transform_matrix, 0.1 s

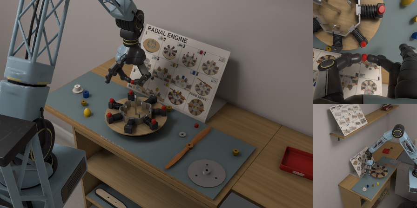R 671 -74 1020, 0 0 -100, 16 99 0, 12, tips 0 -20 158, 30 100 173, 0 15 160, -30 105 172. Base. Camera -525 -553 1844, 77 24 -59, 31 -95 1
matrix: -0.988 0.157 0.004 0.671 0.157 0.988 0.000 -0.074 -0.004 0.000 -1.000 1.020; gripper: 0.012; thumb: 0.000 -0.020 0.158; index: 0.030 0.100 0.173; middle: 0.000 0.015 0.160; ring: -0.030 0.105 0.172
base: 0.000 0.000 0.000

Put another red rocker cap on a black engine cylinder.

matrix: -0.924 0.382 -0.002 0.662 0.382 0.924 -0.001 -0.128 0.001 -0.002 -1.000 1.018; gripper: 0.000; thumb: 0.000 -0.018 0.156; middle: 0.000 0.011 0.158; ring: -0.030 0.106 0.171
